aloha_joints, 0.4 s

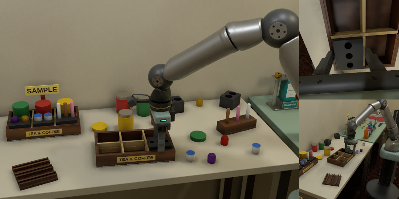R joints 51 30 15 98 -10 54 -27, 451 -334 877, 0 0 -100, -7 -100 0, 66. Torso joints 420. Camera 745 754 1573, -21 -87 -44, -97 23 2
[0.886, 0.519, 0.270, 1.704, -0.167, 0.937, -0.479, 0.60, 0.420]

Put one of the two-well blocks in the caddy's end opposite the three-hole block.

[0.874, 0.476, 0.237, 1.658, -0.129, 1.022, -0.362, 0.60, 0.420]
